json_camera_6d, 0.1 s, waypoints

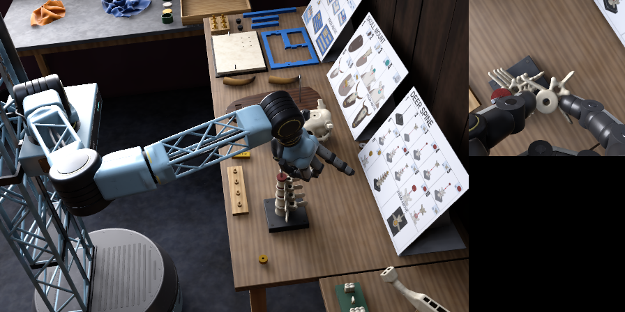R 182 35 1375, 28 46 85, 85 29 -44, 23, tips 0 -22 177, 30 125 157, 0 24 179, -30 -25 119. Base. Camera 2041, -8 -74 -67
{"arm": {"position": [0.182, 0.035, 1.375], "rotation": [0.448, -0.839, 0.309, 0.851, 0.293, -0.436], "gripper": 0.023, "thumb": [0.000, -0.022, 0.177], "index": [0.030, 0.125, 0.157], "middle": [0.000, 0.024, 0.179], "ring": [-0.030, -0.025, 0.119]}, "base": [0.000, 0.000, 0.000]}

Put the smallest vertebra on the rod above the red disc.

{"arm": {"position": [0.133, 0.030, 1.372], "rotation": [0.554, -0.797, 0.241, 0.771, 0.382, -0.509], "gripper": 0.010, "thumb": [0.000, -0.015, 0.175], "index": [0.030, 0.128, 0.154], "middle": [0.000, 0.009, 0.174], "ring": [-0.030, -0.025, 0.120]}, "base": [0.000, 0.000, -0.001]}
